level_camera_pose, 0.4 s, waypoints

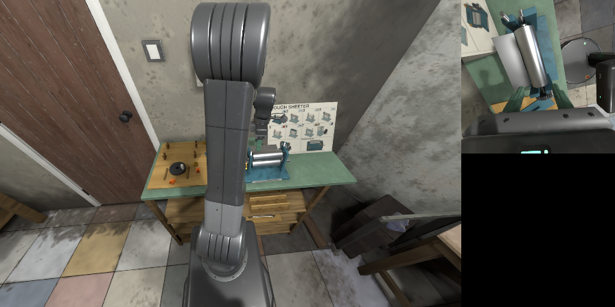R 129 476 550, 0 100 0, -8 0 -100, 58. Base. Head -5 44. Camera 684, 0 70 71, 100 0 0
R532619387500600500492500400058 B500500500 E500500

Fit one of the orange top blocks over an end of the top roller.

R515619387500600500466500406059
